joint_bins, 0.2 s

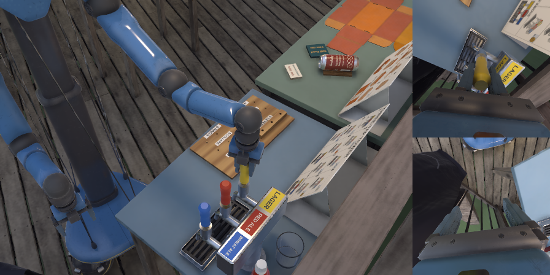R joints -7 9 104 0 -113 7, 478 -165 151, 0 0 -100, 0 100 0, 94. L joints 12 58 50 0 -108 -66, 707 345 318, 0 0 -100, 81 59 0, 33. Torso joints 833. Base. Camera 1289 -133 1341, -56 33 -76, 54 84 -4

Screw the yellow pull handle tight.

128 128 128 128 128 128 255 128 127 131 126 127 35 4 128 128 128 128
